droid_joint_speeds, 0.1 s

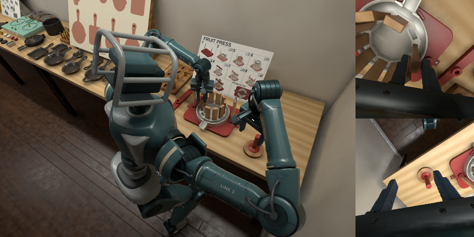R joints 154 71 -114 122 -53 110 -126, 288 -299 294, 1 1 -100, 0 100 1, 69. L joints 109 29 -102 112 -75 82 -62, 387 72 122, 0 0 -100, -62 79 0, 26. Torso joints 306. Base. Camera -122 -503 896, 33 55 -77, 80 -59 -8

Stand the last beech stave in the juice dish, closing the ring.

[-0.01, -0.02, 0.00, -0.01, 0.00, -0.01, 0.00, 0.38, 0.09, 0.11, 0.04, -0.33, 0.14, 0.19, 0.02, 0.77, 0.000, 0.000, 0.000, 0.00]
